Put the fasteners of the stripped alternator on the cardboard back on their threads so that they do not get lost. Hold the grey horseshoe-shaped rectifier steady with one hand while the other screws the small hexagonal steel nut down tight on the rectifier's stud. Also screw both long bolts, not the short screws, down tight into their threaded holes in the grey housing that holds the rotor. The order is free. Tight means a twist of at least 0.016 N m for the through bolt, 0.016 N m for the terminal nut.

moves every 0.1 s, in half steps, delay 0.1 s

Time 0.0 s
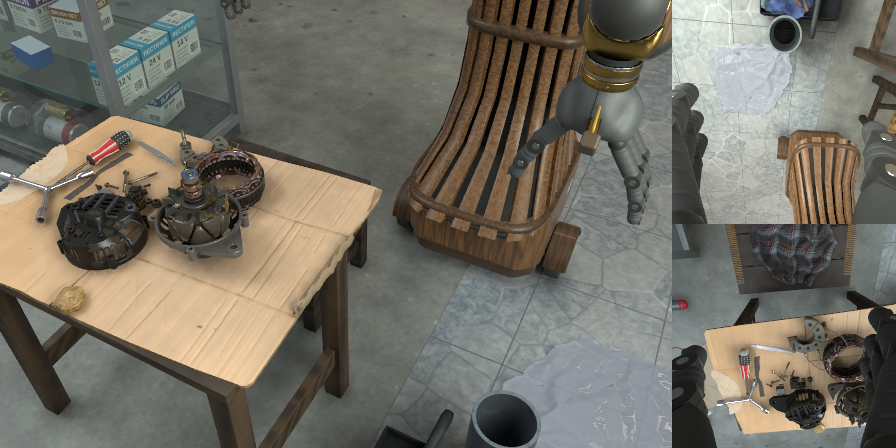C543 R438622530500600500588500452126t500425645i523574647m500574647r477574647e456559614 L571630407500600500412500548126t500576645i523426647m500426647r477426647e610600478

hold
Ri500503499r500503499
Ri500511495r500511495
Ri500520489r500520489
Ri500519489r500519489
Ri500516489r500516489
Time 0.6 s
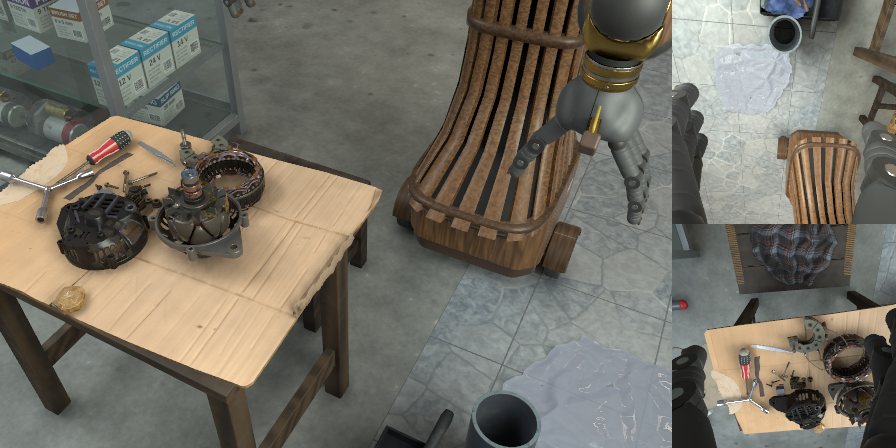C543 R438622530500600500588500452126t500425645i523588640m500574647r477588640e456559614 L571630407500600500412500548126t500576645i523426647m500426647r477426647e610600478

Ri500511491r500511491
Ri500507494r500507494
hold
Rt500501500m500499500
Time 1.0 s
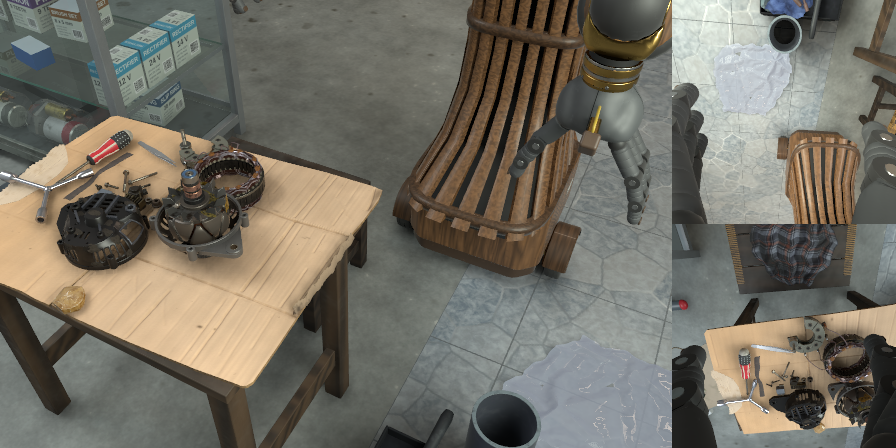C543 R438622530500600500588500452126t500424645i523601630m500574647r477601630e456559614 L571630407500600500412500548126t500576645i523426647m500426647r477426647e610600478

R490494486498498499500t500509500m500491500
R473486467498494499500t500512500m500488500
R455480447496490500500t500511499m500489499
R444474430494488499500t500509499m500490499
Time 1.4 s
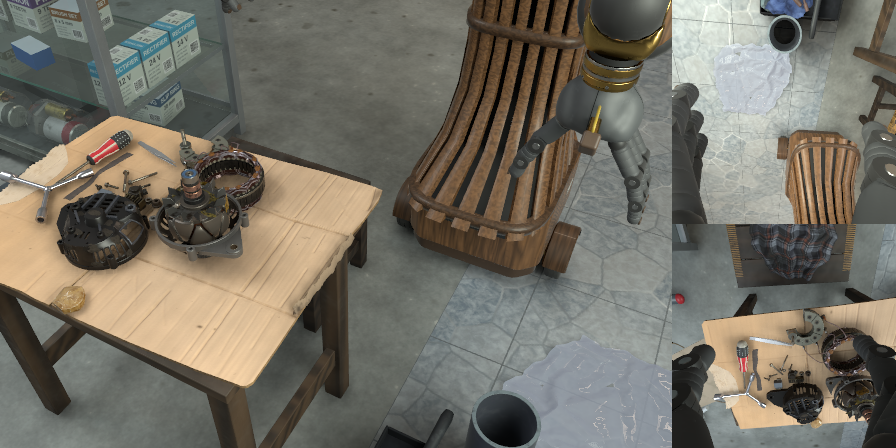C543 R434620525501600499589499455111t500434646i523602629m500563647r477602629e458565610 L571630407500600500412500548126t500576645i523426647m500426647r477426647e610600478

R438470422494486499500t500507500m500489500
R435470418494486499500t500506500m500488500
R435468418494486499500t500506500m500488499
R435468418494484499500t500507500m500488494
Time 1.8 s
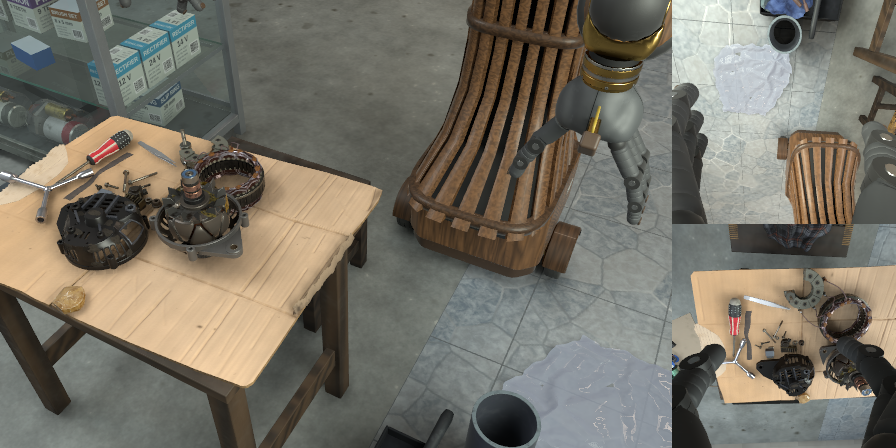C543 R420614508504600494593494465090t500442645i523602629m500549647r477602629e460579586 L571630407500600500412500548126t500576645i523426647m500426647r477426647e610600478

R433468419493484500500t500508499m500487488
R433468419493486500500t500509500m500487486
R440470426493488500500t500509497m500489490
R451476439494490501500t500510494m500490495
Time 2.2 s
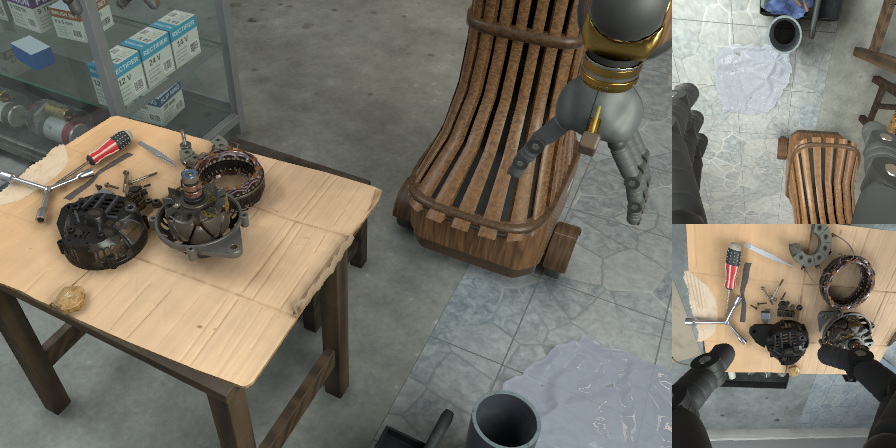C543 R406607490508599490597490476063t500450645i523602629m500532633r477602629e458576558 L571630407500600500412500548126t500576645i523426647m500426647r477426647e610600478

R468484461496492502500t500510491m500491499
R485492486t500511488m500489500
R496498500499500502500t500511489m500495500
Rt500509493m500495500
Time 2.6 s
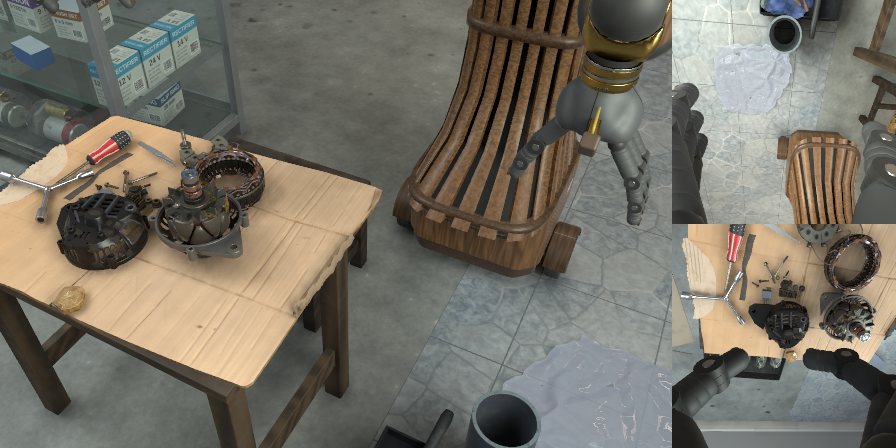C543 R400604482508599488598490481038t500465634i523602629m500520631r477602629e457568545 L571630407500600500412500548126t500576645i523426647m500426647r477426647e610600478

Rt500507497
Rt500506500
Rt500507501
R500502500t500507500 L502500501
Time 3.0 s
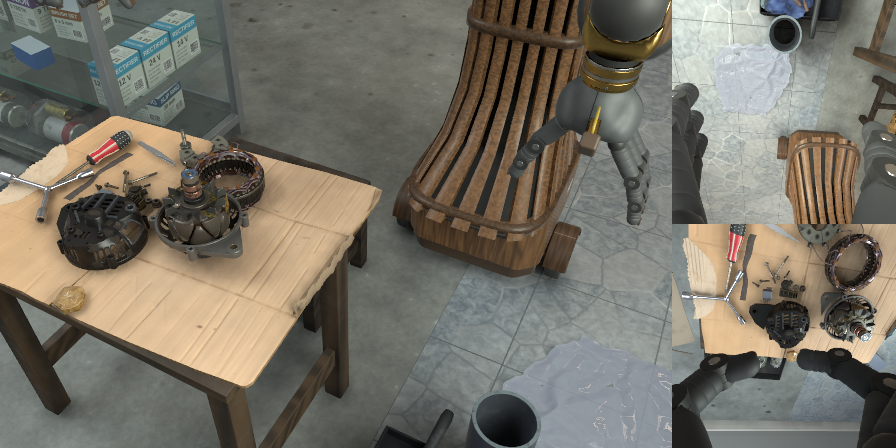C543 R400604483508599488598490481026t500473629i523602629m500517631r477602629e457568545 L571630407500600500412500548126t500576645i523426647m500426647r477426647e610600478

R500508500e500510500 L502508501e500510500
R500518500t500505500e500520500 L500518500e500520500
R500526500t500501499i500500501m500497498r500500501e500528500 L500528500e500530500
R500534500i500501500m500500499r500501500e500536500 L500534500e500536500
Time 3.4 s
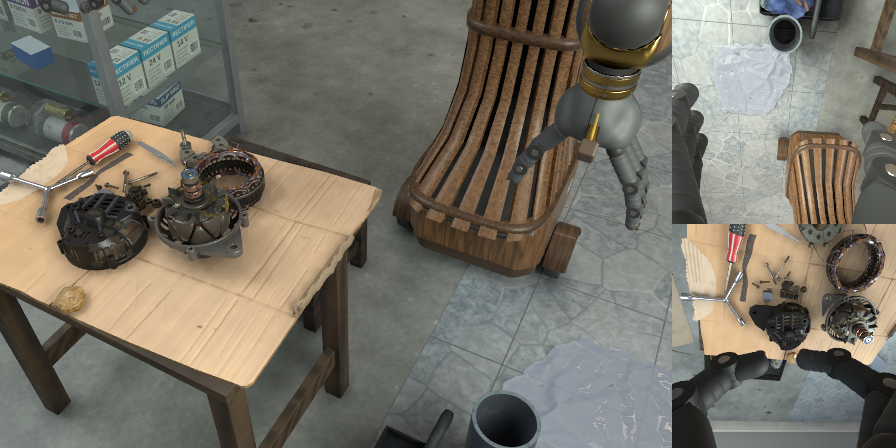C543 R400607483508599488598490481019t500480629i523602629m500517631r477602629e457570545 L571633407500600500412500548126t500576645i523426647m500426647r477426647e610602478

R500542500t500501500m500501500e500542500 L500542500e500540500
R500548500t500502500e502544501 L500548500e501542503
R500548500e502544501 L500548500e501542503
R502546501t500501500e502542501 L499546502e501542503
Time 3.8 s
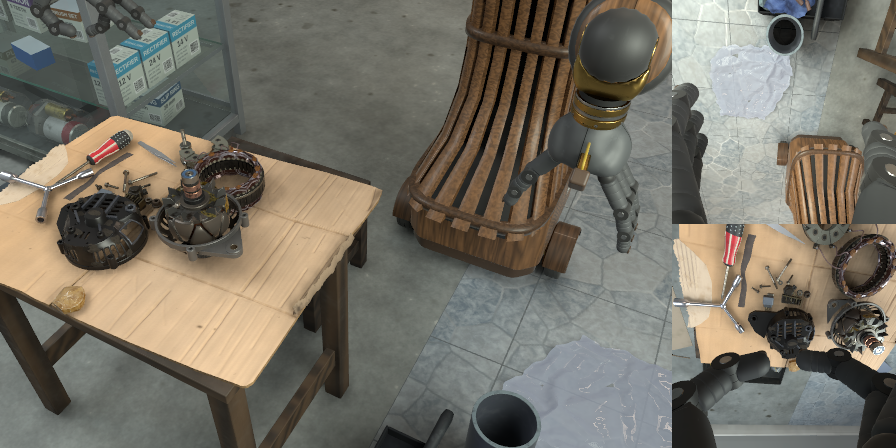C543 R400617482508599488598490481018t500481629i523603629m500517630r477603629e457579545 L571644407500600500412500548126t500576645i523426647m500426647r477426647e610610478

R502538501e500540500 L499538502e500540500
R500536500e500538500 L502536501e500540500
R499538502e500538500 L500538500e500540500
R500538500e500540500 L500538500e500540500
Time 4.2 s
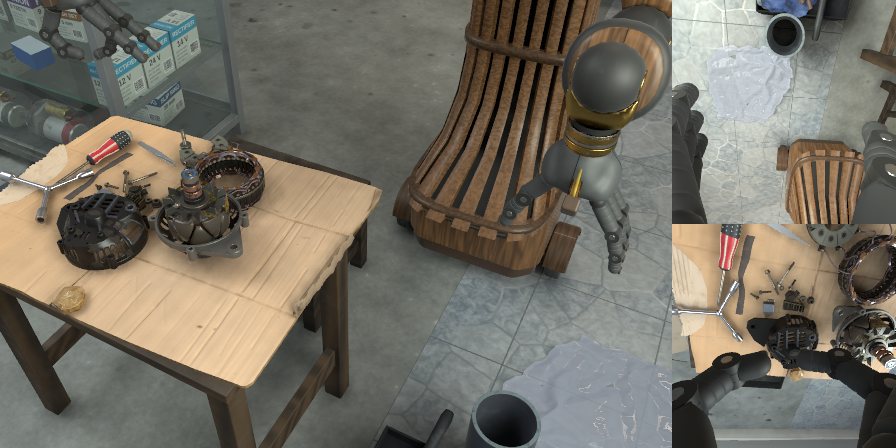C543 R400627483508599488598490481018t500481629i523603629m500517630r477603629e457588545 L571653407500600500412500548126t500576645i523426647m500426647r477426647e610620479

R500538500e500540500 L500538500e500540500
R500536500e500540500 L500538500e500540500
R500540500e500540500 L500540500e500540500
R500538500e500540500 L500538500e500540500
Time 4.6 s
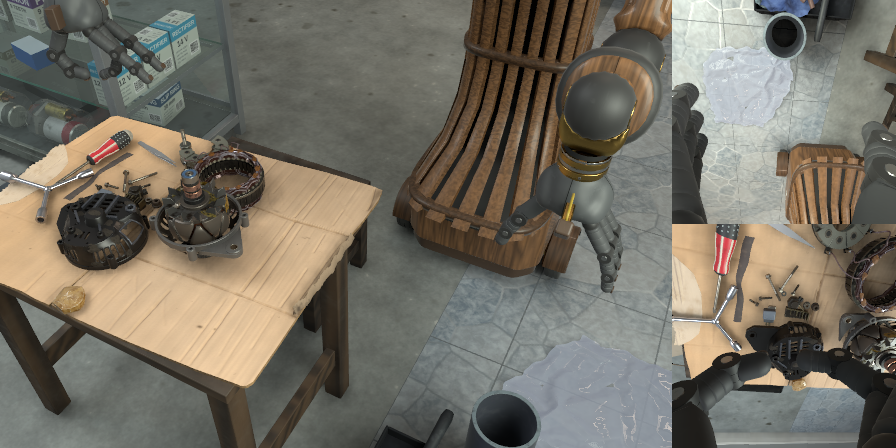C543 R400635483508599488598490481018t500481629i523603629m500517630r477603629e457597545 L571662407500600500412500548126t500576645i523426647m500426647r477426647e610629479

R502540501e500540500 L500540500e500540500
R500538500e500540500 L502538501e500540500
R500540500e500540500 L502540501e500540500
R500536500e500540500 L500538500e500540500
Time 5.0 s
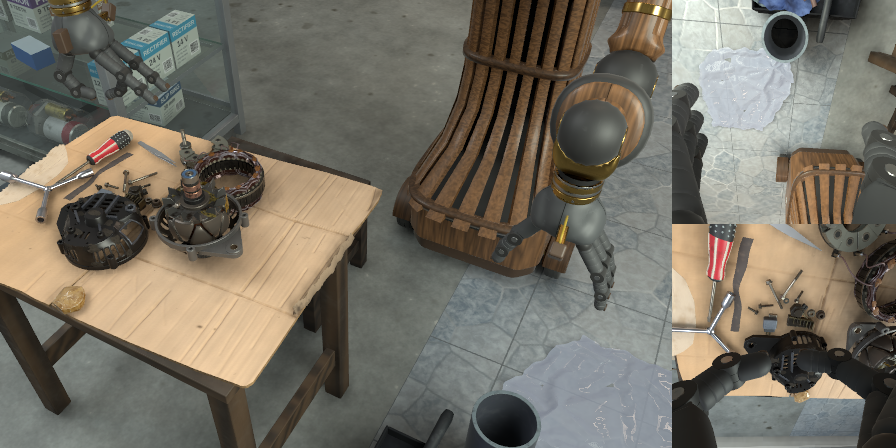C543 R400645482508599488598490481018t500481629i523603629m500517630r477603629e457606545 L571671407500600500412500548126t500576645i523426647m500426647r477426647e610638479

R502538501e500540500 L500538500e500540500
R500538500e500540500 L500538500e500540500
R500542500e500540500 L500540500e500540500
R500540500e500540500 L500540500e500540500
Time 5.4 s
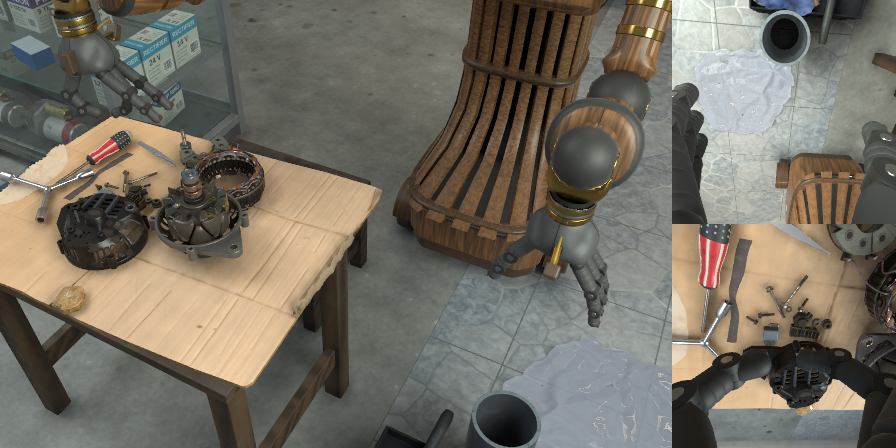C543 R400653482508599488598490481018t500481629i523603629m500517630r477603629e457615545 L571680407500600500412500548126t500576645i523426647m500426647r477426647e610646479

R502538501e499540502 L500538500e500540500
R500538500e499540502 L500538500e500540500
R499538502e500540500 L500538500e500540500
R500538500e500540500 L500538500e500540500
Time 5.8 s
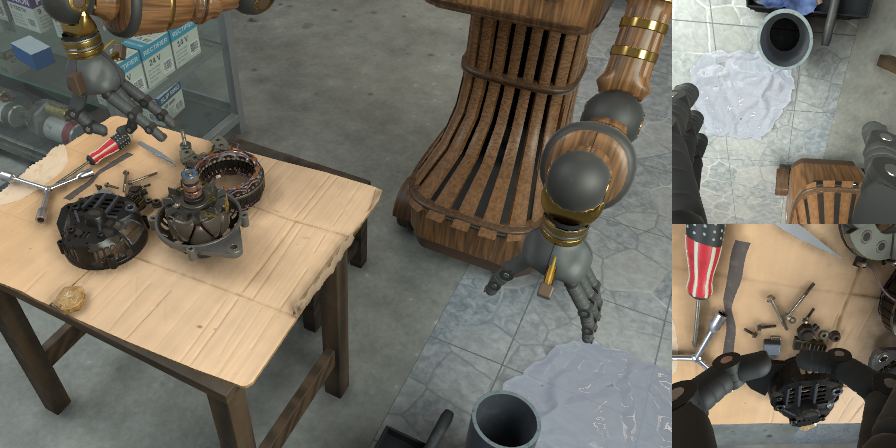C543 R400663483508599488598490481018t500481629i523603629m500517630r477603629e457624545 L571689407500600500412500548126t500576645i523426647m500426647r477426647e610655479

R500534500e500538500 L502534501e500540500
R500528500e498536499 L502528501e499538497
R502518501e498528499 L500520500e498528499
R502510501e500514500 L500510500e498514499
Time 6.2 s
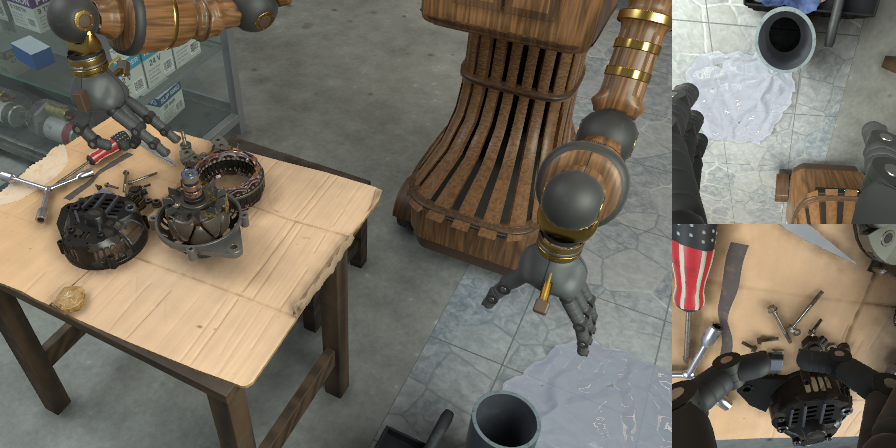C543 R400670483508599488598490481018t500481629i523603629m500517630r477603629e457633545 L571696407500600500412500548126t500576645i523426647m500426647r477426647e610664478

hold
hold
R500500500
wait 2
R500514500
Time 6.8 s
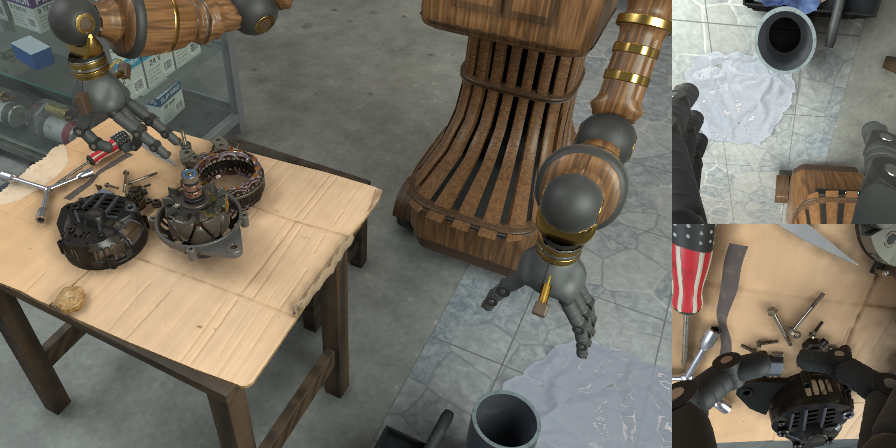C543 R400670483508599488598490481018t500481629i523603629m500517630r477603629e457634545 L571697407500600500412500548126t500576645i523426647m500426647r477426647e610666478

R500528500500502500500
R500540500
R498546499
R498540499
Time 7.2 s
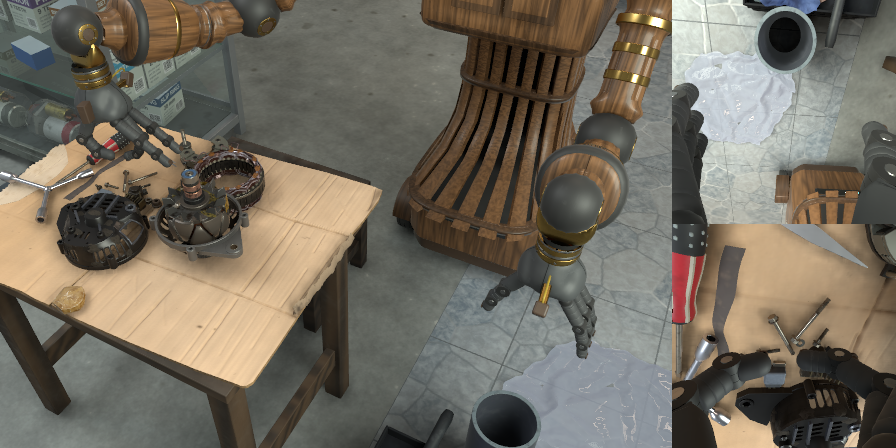C543 R400676483508599488597490480018t500481629i523603629m500517630r477603629e458636546 L571697407500600500412500548126t500576645i523426647m500426647r477426647e610666478

R500530500500502500500
R500522500
R502518501
R500512500
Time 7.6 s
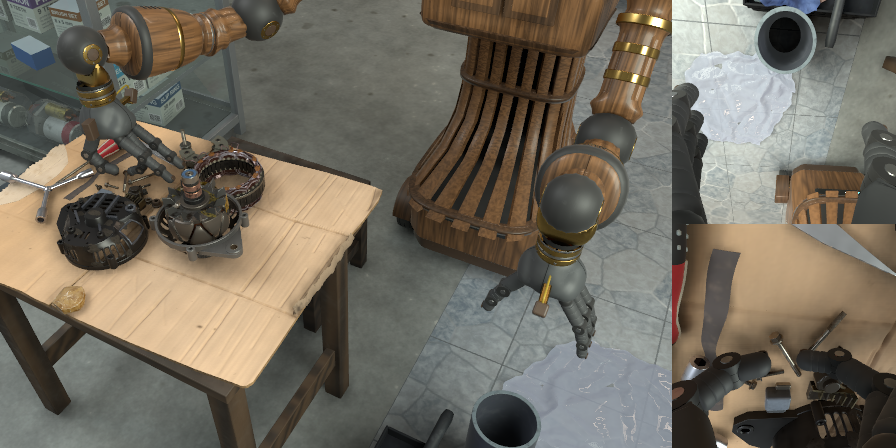C543 R400683482508599488597489479018t500481629i523603629m500517630r477603629e459637545 L571697407500600500412500548126t500576645i523426647m500426647r477426647e610666478

R500508500
R500504500
hold
hold
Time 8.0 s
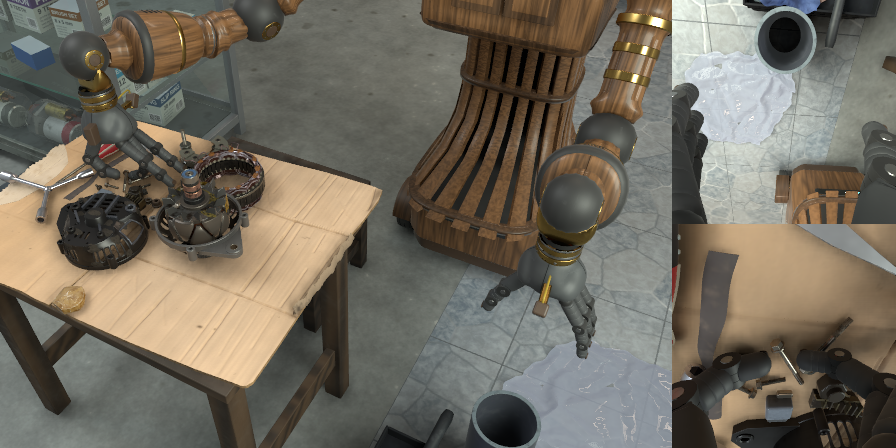C543 R400685482508599488597490479018t500481629i523603629m500517630r477603629e460638545 L571697407500600500412500548126t500576645i523426647m500426647r477426647e610666478

Rt500504500m500496500
Rm500495500
Rt500504500
Rt500503500m500495500
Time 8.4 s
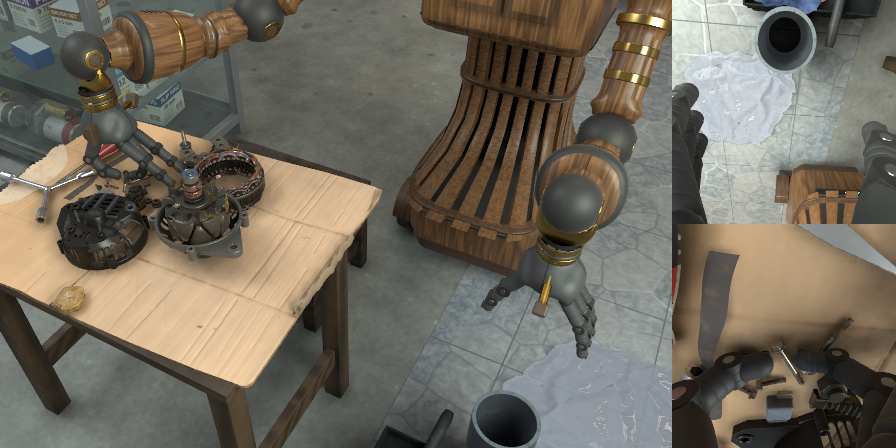C543 R400685482508599488597490479013t500484628i523603629m500514630r477603629e460638545 L571697407500600500412500548126t500576645i523426647m500426647r477426647e610666478

Rt500503500m500495500
Rt500503500m500495500
Rt500503500m500495500
Rt500504500m500495500
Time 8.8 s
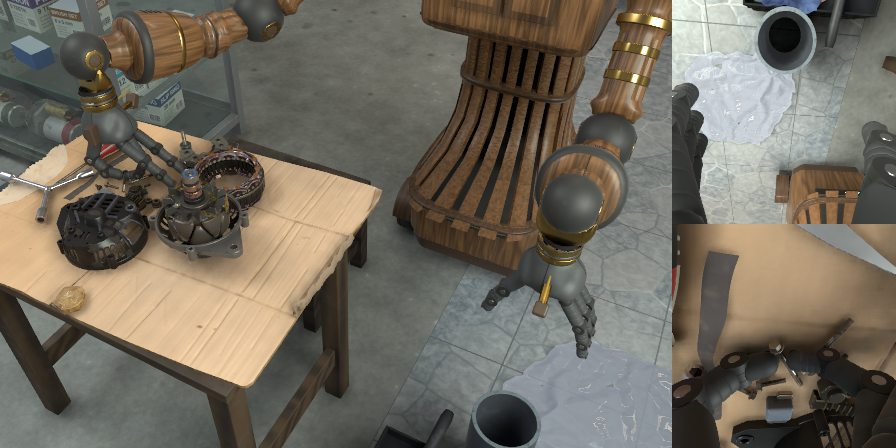C543 R400686482508599488597490479004t500487628i523603629m500509630r477603629e460638545 L571697407500600500412500548126t500576645i523426647m500426647r477426647e610666478

Rt500501501m500499500
Rt500500499i500498502m500498498r500498501
Rt500501498i500494505m500495496r500495505
Ri500494505m500495497r500494505
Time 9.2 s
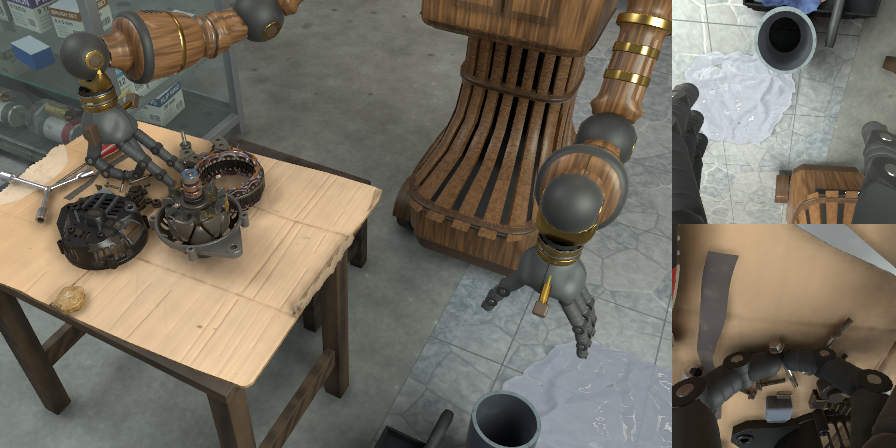C543 R400685482508599488597490479001t500488629i523603629m500507631r477602630e460638545 L571697407500600500412500548126t500576645i523426647m500426647r477426647e610666478

Rt500503499i500494505m500495498r500494505
R500496500i500494505r500494505
R500492500i500494505r500493505
R500488500r500493505
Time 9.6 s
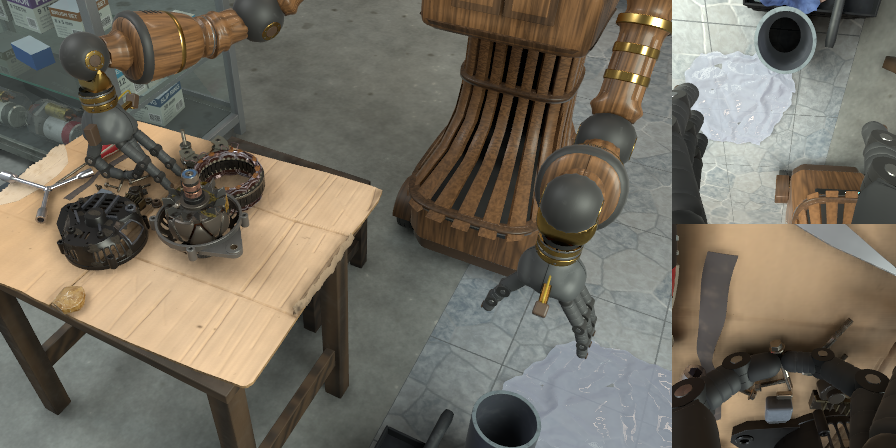C543 R400685482508599488597490479000t500489628i523596635m500505630r477595635e460638545 L571697407500600500412500548126t500576645i523426647m500426647r477426647e610666478

R500484500r500496503
R500480500t500503499m500496498r500496502
R500474500r500499501
R500466500
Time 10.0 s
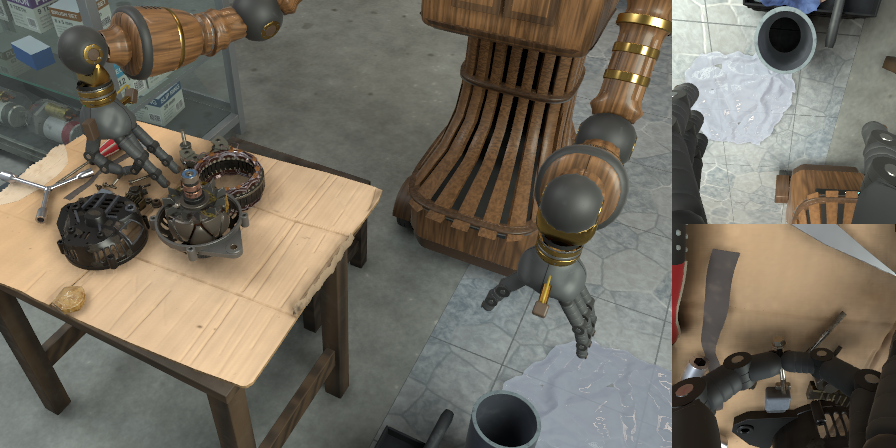C543 R400682482508599488597490479000t500489628i523591639m500505630r477589640e459637545 L571697407500600500412500548126t500576645i523426647m500426647r477426647e610666478

R500460500r500499500
R500464500r500502499
R500472500r500501499
R502484501r500499501
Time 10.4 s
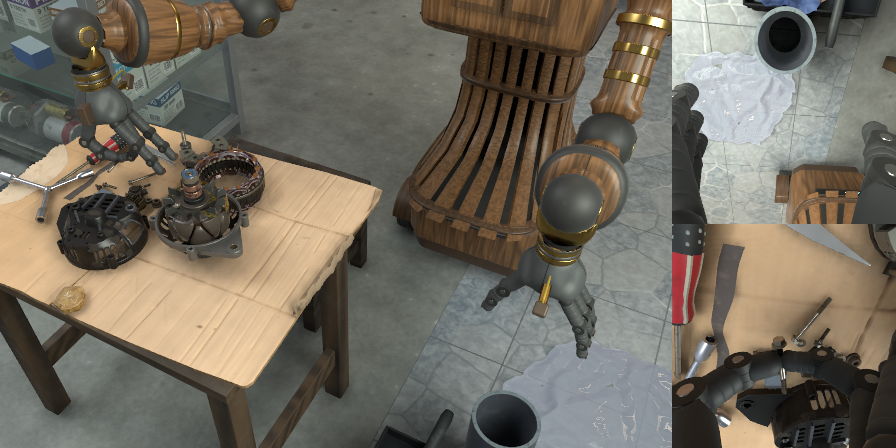C543 R400675482508599488597490479000t500489628i523591639m500505630r477588640e458635545 L571697407500600500412500548126t500576645i523426647m500426647r477426647e610666478

Rr500499501
hold
Rr500502498
R498500499498502499500t500503498m500494497
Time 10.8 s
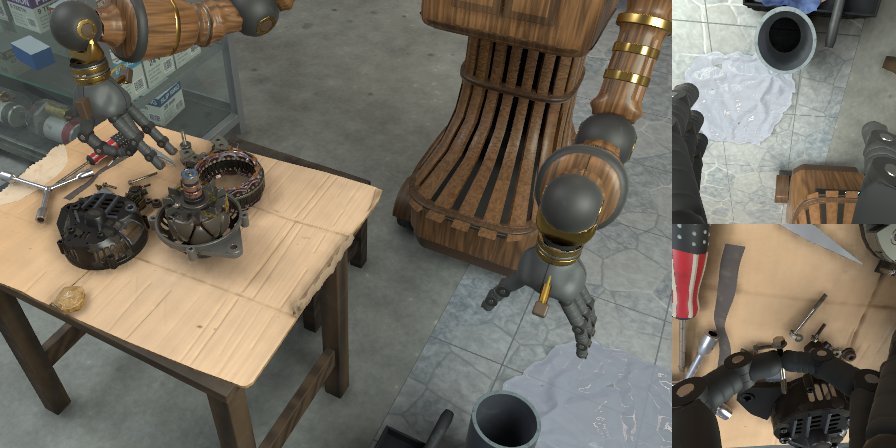C543 R400673482508599488597490479000t500489628i523591639m500505630r477589640e458635545 L571697407500600500412500548126t500576645i523426647m500426647r477426647e610666478

R501500494492516498500t500505497m500491495
R504498486487532494500t500506497i500499501r500502498
R508496479483548490500i500498501m500490494r500503498
R513494475480558483500r500503498
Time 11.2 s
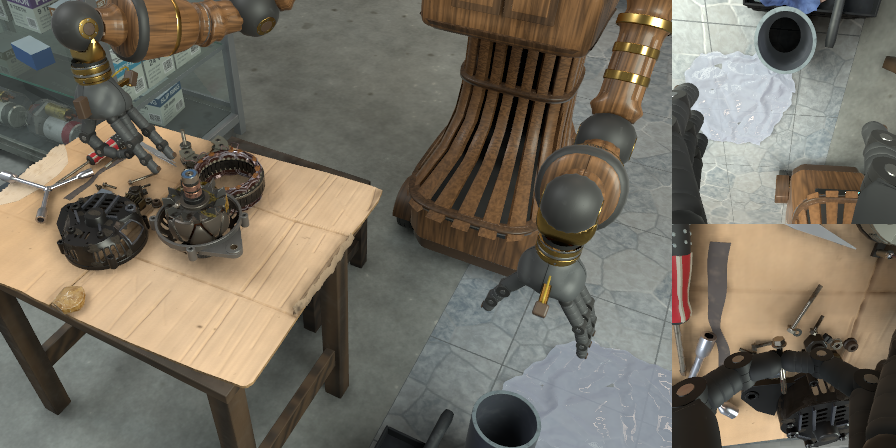C543 R401673481508598482594486468000t500489629i523591639m500505630r477586642e457636547 L571697407500600500412500548126t500576645i523426647m500426647r477426647e610666478

R516494474479560477500t500506496
R517490476478560475500
R522486476478560470500
R524482477481558467500
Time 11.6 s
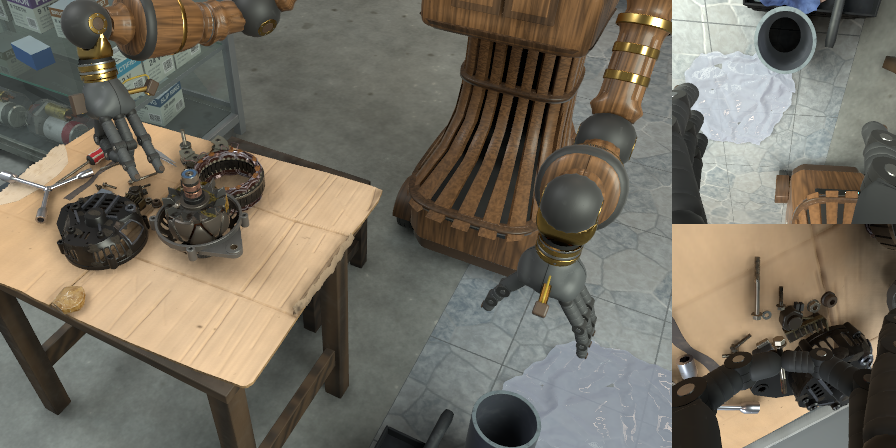C543 R404671474510592463567466434000t500489629i523585643m500505631r477586642e457639554 L571697407500600500412500548126t500576645i523426647m500426647r477426647e610666478

R527480479481554462500
R529478480483552459500
R531476484485550456500
R534474483484548453500
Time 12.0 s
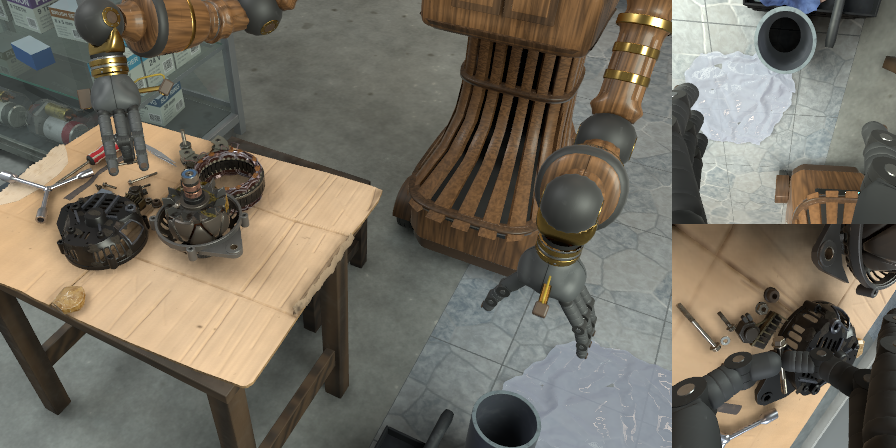C543 R410667469515582445521443421000t500489629i523585643m500505631r477586642e458642561 L571697407500600500412500548126t500576645i523426647m500426647r477426647e610666478

R534472486487546449500
R536472487489544446500
R537470490491540445500
R539470491493538442500
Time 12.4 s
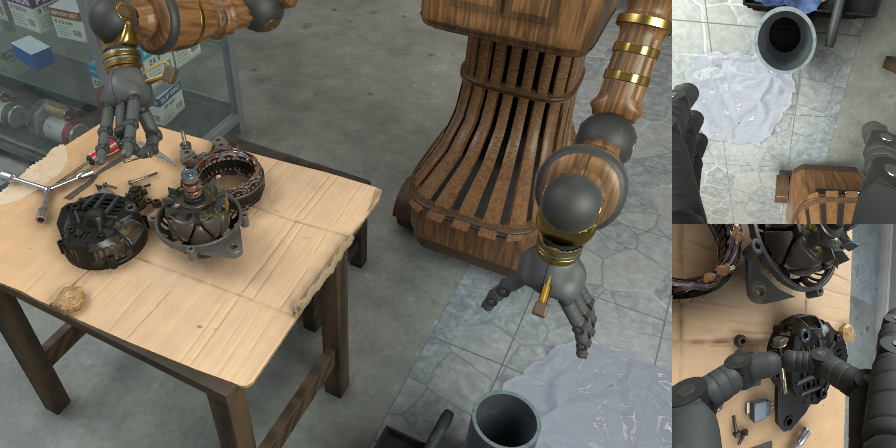C543 R418660465521569431470437428000t500489629i523585643m500505631r477586642e458644569 L571697407500600500412500548126t500576645i523426647m500426647r477426647e610666478

R540468492495534440500
R541470495496532439500
R544472494497530437500
R544478490497526437500
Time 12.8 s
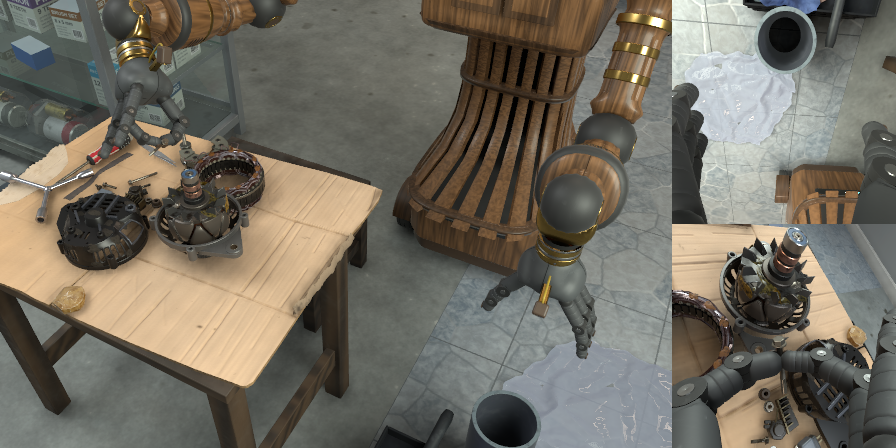C543 R427653463529555422428459444000t500489629i523585643m500505631r477586642e459645576 L571697407500600500412500548126t500576645i523426647m500426647r477426647e610666478

R542496481494520437500
R541516471490514444500
R534536464487508464500
R524546465486504484500
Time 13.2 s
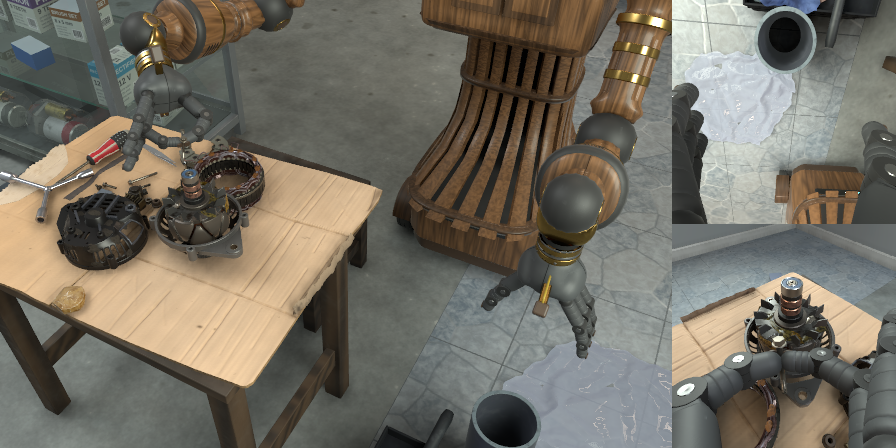C543 R437652459537536414409496459000t500489629i523585643m500505631r477586642e463650578 L571697407500600500412500548126t500576645i523426647m500426647r477426647e610666478

R513532480
R504510493
hold
hold
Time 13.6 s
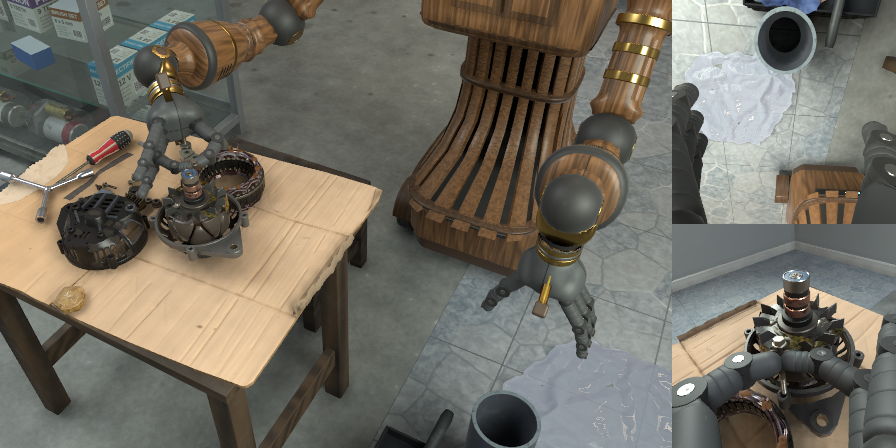C543 R440658454538528412408500461000t500489629i523585643m500505631r477586642e468655574 L571697407500600500412500548126t500576645i523426647m500426647r477426647e610666478

Rt500508495m500488493
Rt500513491i500506496m500481486r500504497
Rt500516488m500476481
Ri500504497m500476480r500503498
R500500500498500499500t500517487m500475480
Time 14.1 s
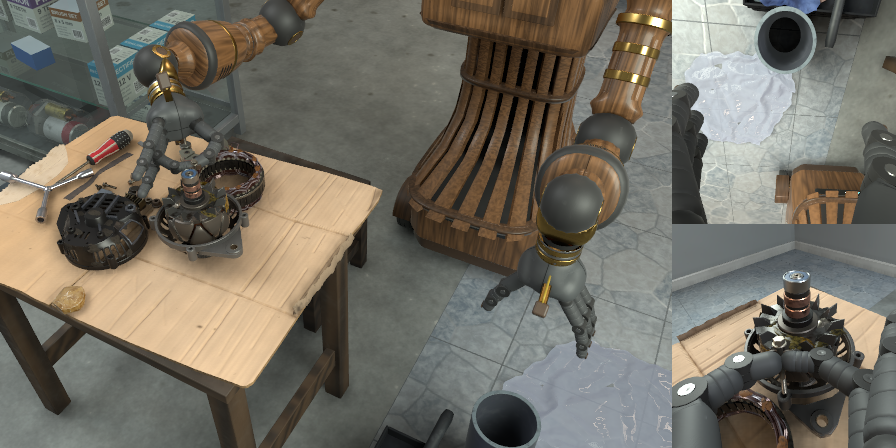C543 R440658454538528412408500461000t500489629i523586642m500505631r477586642e468655574 L571697407500600500412500548126t500576645i523426647m500426647r477426647e610666478

hold
hold
R502502501
R502506501
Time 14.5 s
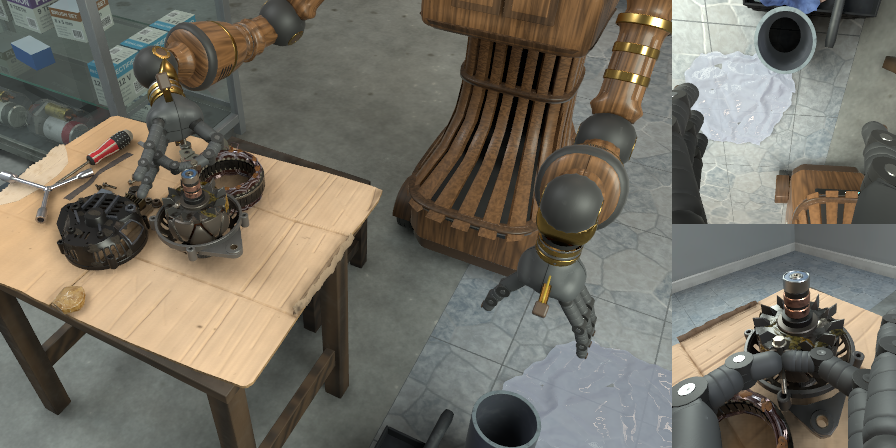C543 R440659454538527411408500461000t500490629i523584643m500505631r477586642e468655574 L571697407500600500412500548126t500576645i523426647m500426647r477426647e610666478

R502508501502500501500
R503508502
hold
hold
